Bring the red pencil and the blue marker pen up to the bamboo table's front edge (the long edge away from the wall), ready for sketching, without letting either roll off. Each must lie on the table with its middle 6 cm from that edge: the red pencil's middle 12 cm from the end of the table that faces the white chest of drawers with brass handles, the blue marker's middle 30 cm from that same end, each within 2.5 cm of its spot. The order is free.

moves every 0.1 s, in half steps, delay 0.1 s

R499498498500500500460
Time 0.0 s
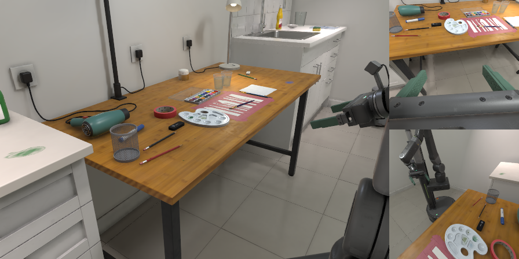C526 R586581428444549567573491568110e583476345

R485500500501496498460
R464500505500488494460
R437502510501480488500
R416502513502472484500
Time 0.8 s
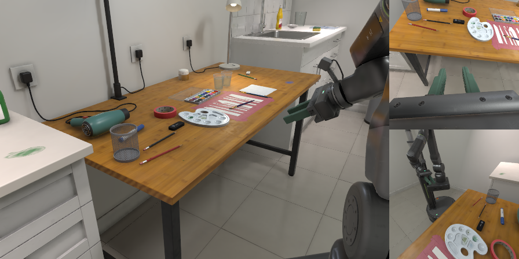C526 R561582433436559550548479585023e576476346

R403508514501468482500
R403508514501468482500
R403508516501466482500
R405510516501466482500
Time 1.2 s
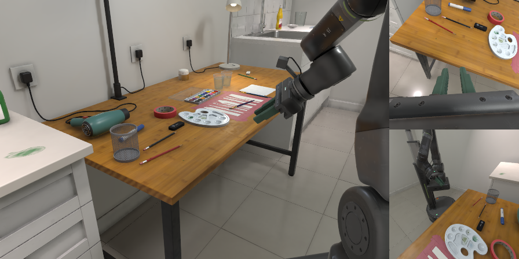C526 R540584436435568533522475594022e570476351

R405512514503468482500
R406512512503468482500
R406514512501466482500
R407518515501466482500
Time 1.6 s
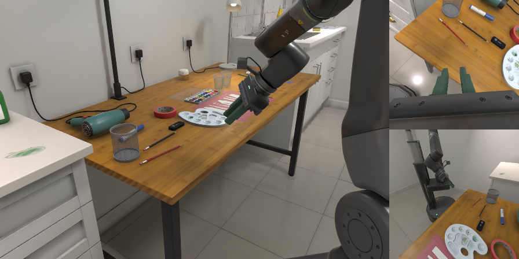C526 R520587440439577518494473596022e562479358

R407520515501468482500
R410522513501468482500
R410524513501468482500
R412528514503468482500
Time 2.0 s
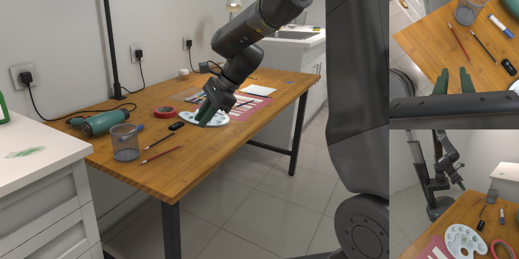C526 R500592444448585504467476591022e551484368

R414536513503466482500
R419544510501466482500
R428552508501468482500
R441556505502472484500
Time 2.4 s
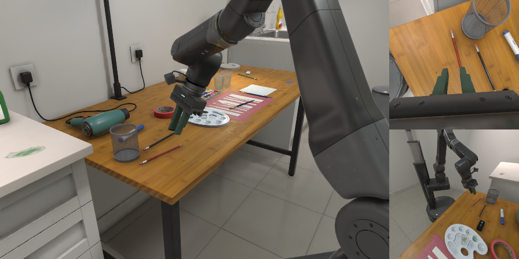C526 R482601447461592493442482579022e536493378

R460552502501478488500
R480540499502488494500
R492524498
hold
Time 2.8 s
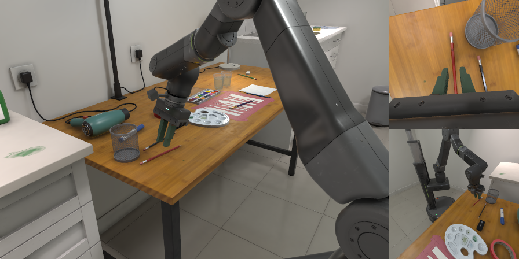C526 R474611447470595489431486571022e525502384

hold
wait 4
R502498499
R502496499
hold
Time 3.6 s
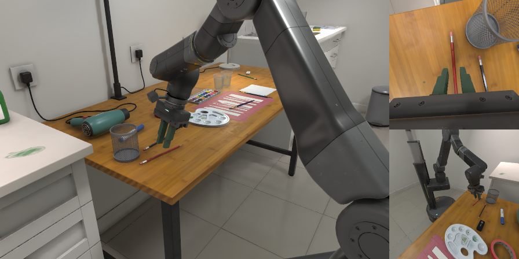C526 R474611447469594489431486571022e525503384

hold
R501502498
R499510498
R496520499
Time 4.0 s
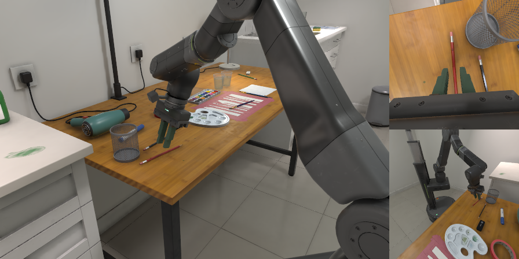C526 R474612447469594489431486571022e525503384

R494526498
R494528498
R497522497
R499516498
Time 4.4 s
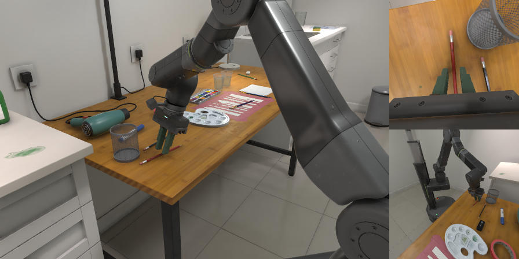C526 R473618447469595489431486571022e523505386

R499508498
R501506498
hold
R501504498500500500485
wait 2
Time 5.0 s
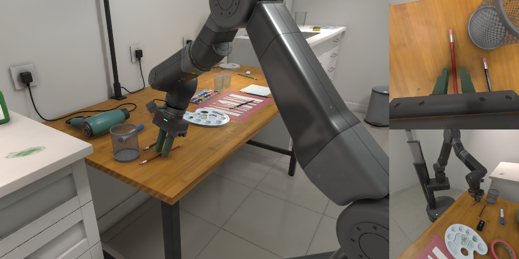C526 R473619447469595489431486571022e522506387

hold
hold
hold
hold
R498500499500500500497
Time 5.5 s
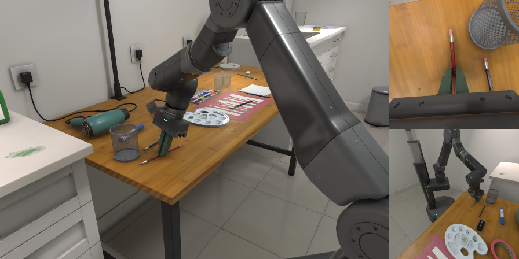C526 R473619447470595488431486571007e522507387

hold
hold
hold
R501488498
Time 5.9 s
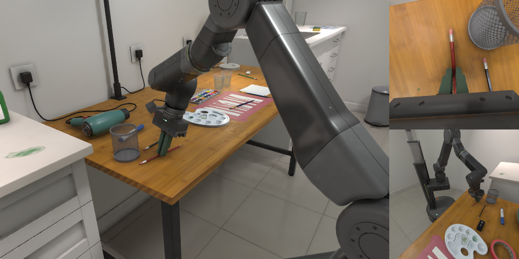C526 R472619447470595488431486571006e522507387

R504474493500498500500
R518460478500492500500
R533456459500488500500
R548470442500486500500
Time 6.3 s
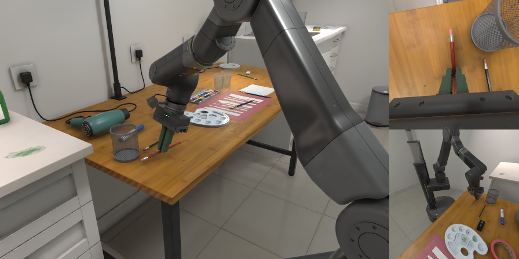C526 R475614444470595487428487568006e524504385

R557488432498486499500
R557506432498486499500
R548516442498488499500
R533522459499490498500
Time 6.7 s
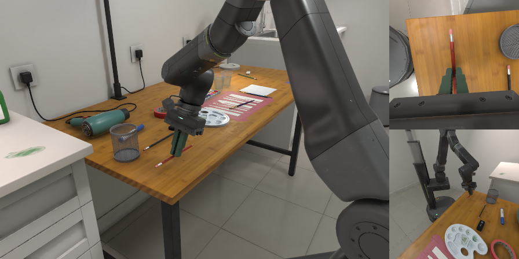C526 R486612431472594484422487561006e531495377

R518522478
R509514490500498500500
hold
hold
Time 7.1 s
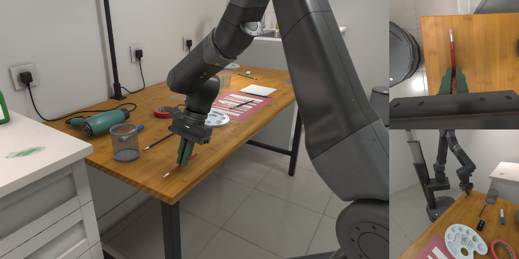C526 R490616426473595482420487558006e532494376

hold
R501506498
R501514498
R501516498
R500510500
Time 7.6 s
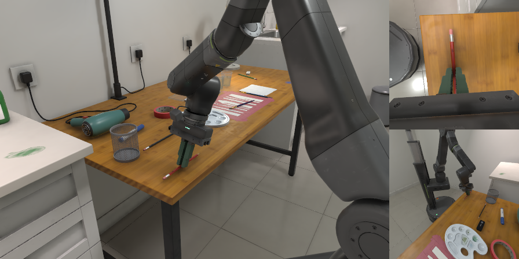C526 R490618426473595482420488558006e531495377

R501506498
R501504498500500500514
hold
hold
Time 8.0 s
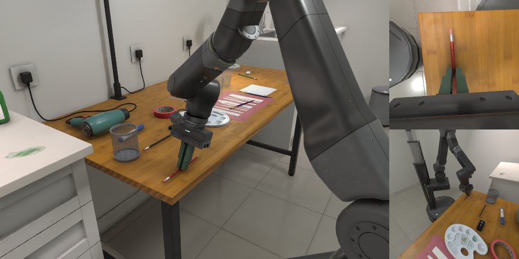C526 R490619426473595482420488558006e531496378

hold
hold
hold
hold
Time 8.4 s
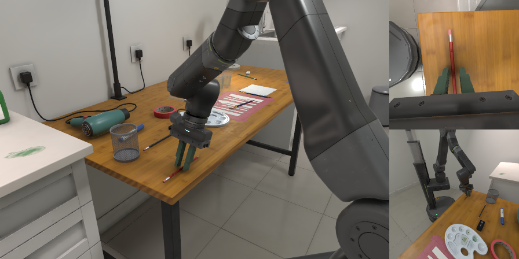C526 R489619427472595483420487558020e530496378

hold
R504484499
R503466505500500500509
R492450523504498499500
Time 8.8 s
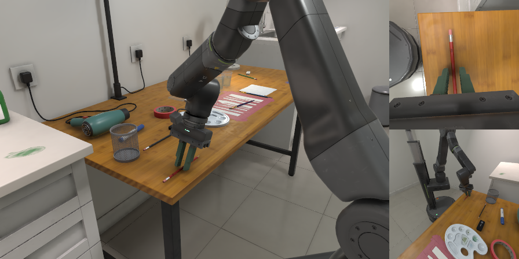C526 R490618427473595482420488558020e531495377

R477446541508498500500
R458454559512498501500
R446468571514496502500
R438480577514496502500
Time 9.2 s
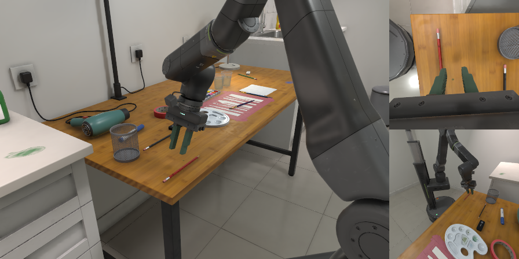C526 R485608435473595487419484556029e531494376

R436486578514496502500
R434492578514496502500
R435496576516496502500
R435500576516496502500
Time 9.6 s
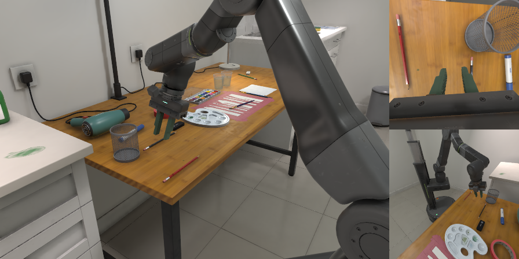C526 R471605452472596496417479552029e524502383

R436502578516496502500
R434504578514496502500
R435506576514496502500
R438510571516498502500
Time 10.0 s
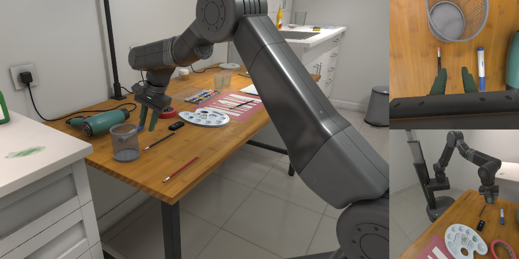C526 R457606469472596505416473547029e515515391

R444512564514498502500
R458514549510498501500
R473516530506498502500
R488508513
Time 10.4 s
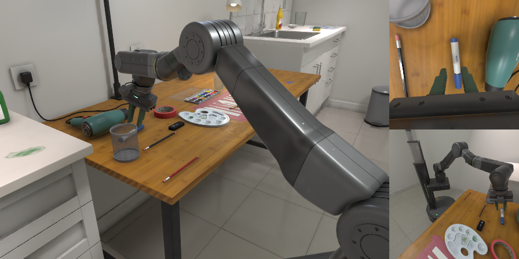C526 R445609483472595513415469542029e508530397

R497502503
hold
hold
R500508500502502501500
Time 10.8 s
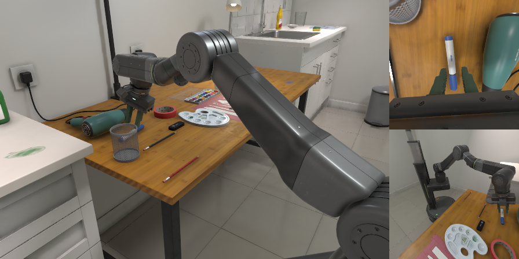C526 R443610485471595514415468542029e506534399

R499522502
R498530501
R498530501
R498524499
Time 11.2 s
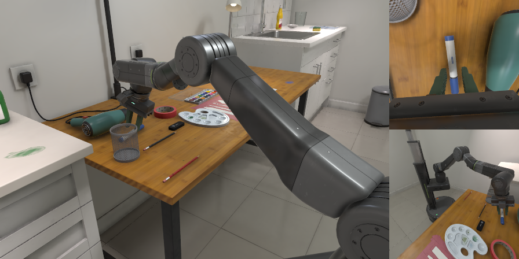C526 R443615486471595515415468542029e506535399

R500516500
R501508498
R501506498
hold
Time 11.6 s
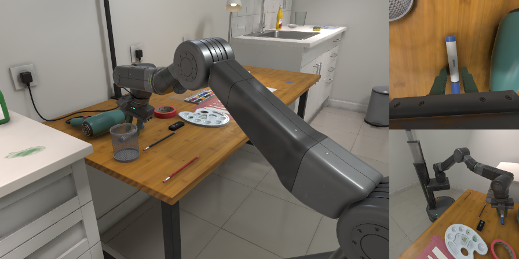C526 R442619486471595515415468542028e505538400

R501502498502500501485
hold
hold
hold
R502500499499500502495
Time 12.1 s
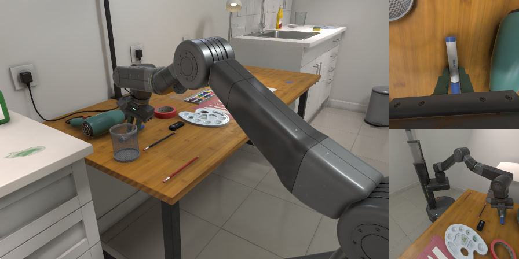C526 R442619486471594515415467542016e505538400

hold
hold
R505484497
R512468495
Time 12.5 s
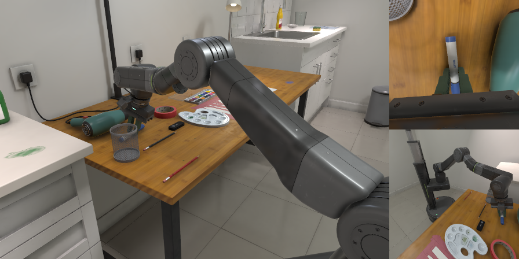C526 R442619486470594515416466542016e505537400

R538456489501502498500
R567458480499504498500
R588466473498506499500
R596480472498508499500
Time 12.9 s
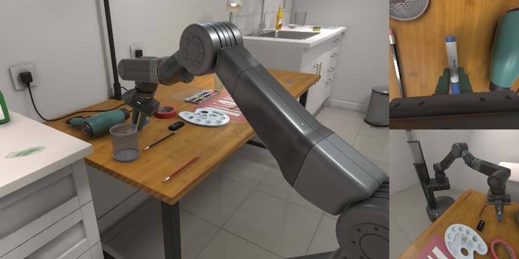C526 R450612484471595515416467543016e510527397

R601488471499506498500
R601492471499506496500
R601496469499506498500
R601498469499506498500
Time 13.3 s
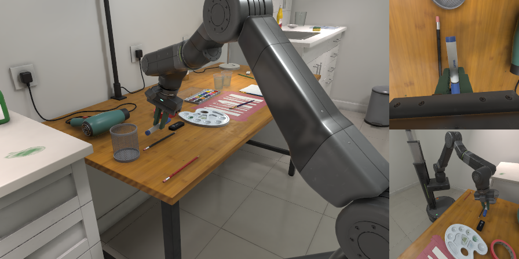C526 R471609478473595516418469547016e521512392

R601500471499506498500
R599504470499508498500
R601508471499508498500
R601508471499506498500
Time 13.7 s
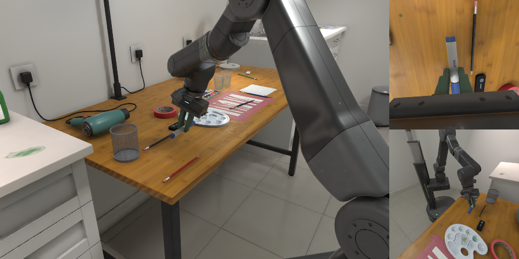C526 R492610471475595517420470552016e532502388

R592512473499506498500
R581518476499506498500
R558522482
R536520489
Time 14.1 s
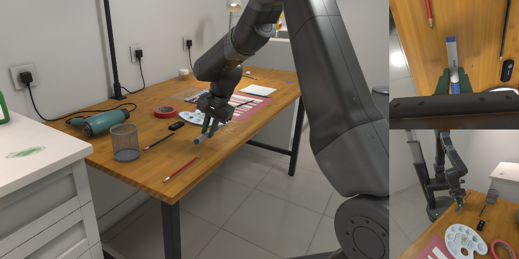C526 R512613465477596517422471556016e541497386

R514512493
R505504497
hold
hold
R501506498
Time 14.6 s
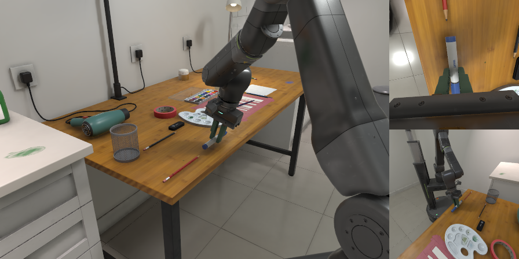C526 R517616464477596517422472556016e542497386

R501512498
R499514498
R498510499
R501506498
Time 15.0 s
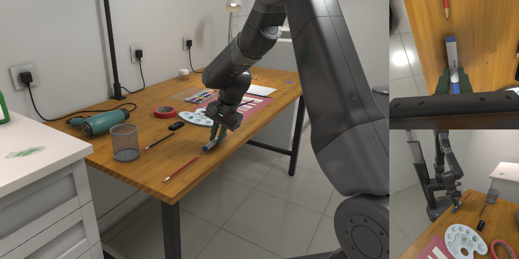C526 R517618464477596517422472556016e542497387

R501504498500500500510
hold
hold
hold
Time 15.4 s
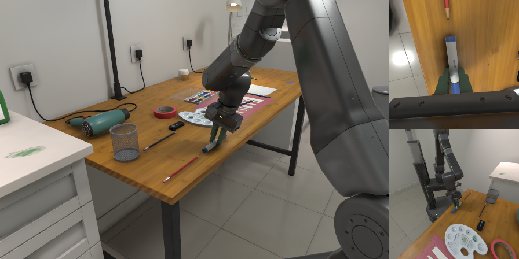C526 R517619464477596517422472556022e542498388

hold
hold
hold
hold
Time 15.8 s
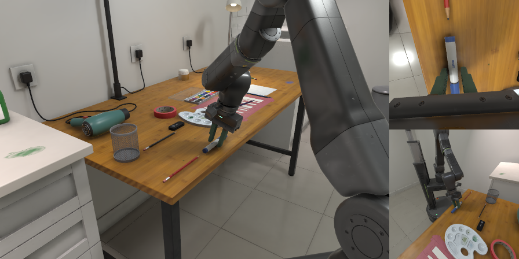C526 R517619464477596516422472556026e542498388

hold
R501496498
R503480497
R506456491500500500540
